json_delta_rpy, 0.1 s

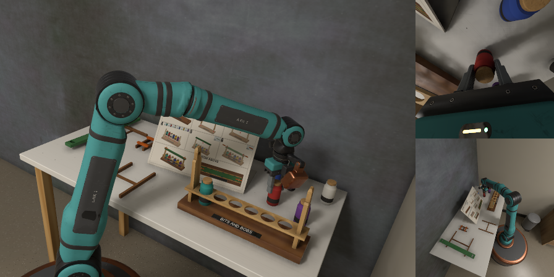R 577 -440 67, 0 0 -100, 87 -50 0, 43. Camera -428 -718 735, 78 45 -44, 54 -84 10

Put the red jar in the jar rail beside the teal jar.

{"arm": {"position": {"x": 0.2, "y": -0.1, "z": 9.5}, "grip": 0.30}}
